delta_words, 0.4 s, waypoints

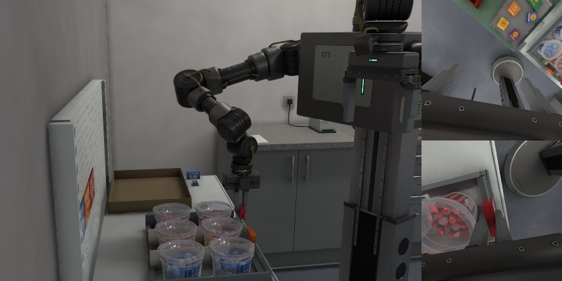R 99 529 1327, 0 100 0, 99 0 17, 14. L 298 139 776, 0 100 0, -57 0 82, 110. Base. Camera 610, 0 22 97, 100 -1 0

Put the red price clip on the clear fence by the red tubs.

R down 4 away 1 tipaway 0 close 14 L right 0 B500500500
